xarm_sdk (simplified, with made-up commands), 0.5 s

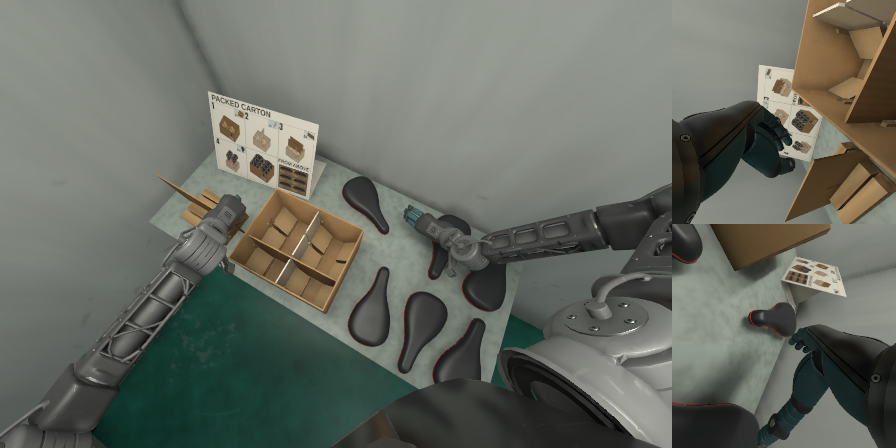R 329 -451 122, 31 -54 -78, 87 50 0, 96, tips 15 -26 115, 21 120 115, 4 120 117, -13 121 113. L 619 89 265, 65 27 -71, -39 92 0, 19, tips 15 -30 124, 24 -64 126, 6 -64 125, -10 -40 66. Base. Head -30 68. Camera 209 -29 896, 32 -19 -93, -50 -86 0
right.set_servo_cartesian([328.9, -450.7, 121.7, 179.8, 38.5, 119.8])
right.set_gripper_position(850)
right.move_thumb(15.3, -26.1, 114.7)
right.move_index(21.0, 119.8, 115.3)
right.move_middle(3.9, 120.1, 116.8)
right.move_ring(-12.5, 120.8, 112.9)
left.set_servo_cartesian([618.6, 89.4, 265.1, -179.6, 44.6, -156.7])
left.set_gripper_position(167)
left.move_thumb(15.1, -29.7, 124.3)
left.move_index(24.1, -63.6, 125.6)
left.move_middle(6.5, -63.5, 125.0)
left.move_ring(-9.9, -40.4, 65.9)
base.move(0.0, 0.0, 0.0)
head.move(-30.3, 67.9)

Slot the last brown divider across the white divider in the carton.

right.set_servo_cartesian([328.6, -450.9, 121.8, 179.9, 38.5, 119.8])
right.move_thumb(15.5, -26.7, 114.9)
right.move_index(21.0, 119.8, 115.9)
right.move_middle(3.9, 120.5, 116.7)
right.move_ring(-12.6, 120.8, 112.5)
left.set_servo_cartesian([708.6, 140.0, 246.9, -175.9, 42.5, -151.4])
left.set_gripper_position(170)
left.move_thumb(15.2, -29.8, 124.3)
left.move_index(23.7, -64.0, 125.6)
left.move_middle(6.1, -63.6, 125.8)
left.move_ring(-9.9, -40.4, 65.1)
head.move(-30.4, 67.9)
